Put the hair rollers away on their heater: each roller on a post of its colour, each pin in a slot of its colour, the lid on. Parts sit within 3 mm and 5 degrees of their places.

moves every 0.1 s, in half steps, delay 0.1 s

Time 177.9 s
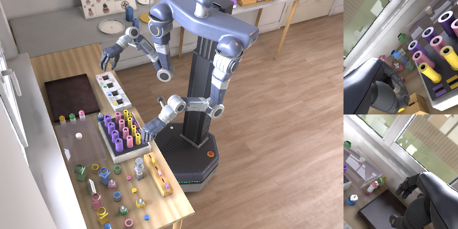C549 R428809595470590469436457436042t515518624i524575626m506575625r490540566l478539560e509830619 L490836492490597479586519548009t515470624i515436625m507456574r490460566l478461560e573831551

L542520405494500487500
L542520407494498487500
L541518411494498489500
L535514425494500491500
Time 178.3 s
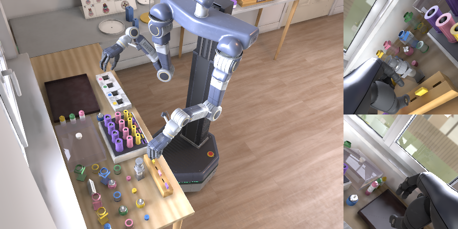C549 R428809595470590469436457436042t515518624i524575626m506575625r490540566l478539560e509830619 L499841471500597476587512548009t515470624i515436625m507456574r490460566l478461560e570830545

L527510444497500492500
L513504473
L505500493498498498500
hold
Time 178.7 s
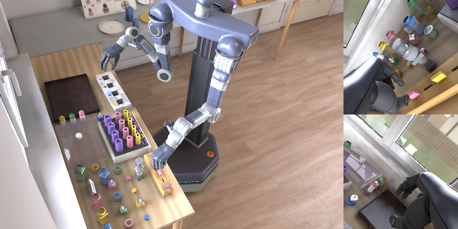C549 R429809595470590469436457436042t515518624i524575626m506575625r490540566l478539560e509830619 L504843461505596474587509548009t515470624i515436625m507456574r490460566l478461560e568828540

hold
hold
hold
L501500504
L499500504
